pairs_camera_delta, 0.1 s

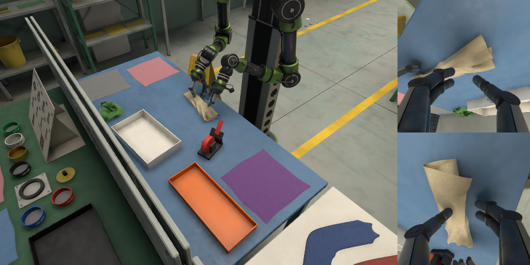R -2 -228 1482, 0 88 47, 84 -25 48, 41, tips 0 -29 146, 12 29 147, -12 29 146. L 61 -171 1359, -39 60 69, -9 72 -68, 32, tips 0 25 146, 12 -24 147, -12 -24 146. Base. Camera 944, -3 -69 -72

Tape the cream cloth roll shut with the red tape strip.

R: position x=+0 y=+0 z=+0 grip=-1 thumb thumb_x=+0 thumb_y=+0 thumb_z=+0 index index_x=+0 index_y=-1 index_z=+0 middle middle_x=+0 middle_y=+1 middle_z=-1 | L: position x=-3 y=+1 z=-9 rotation rx=+6.2 ry=-9.7 rz=-4.1 grip=+1 thumb thumb_x=+0 thumb_y=+1 thumb_z=+0 index index_x=+0 index_y=+0 index_z=+0 middle middle_x=+0 middle_y=+0 middle_z=+0 | base forward=+0 left=+0 turn_left=+0.0
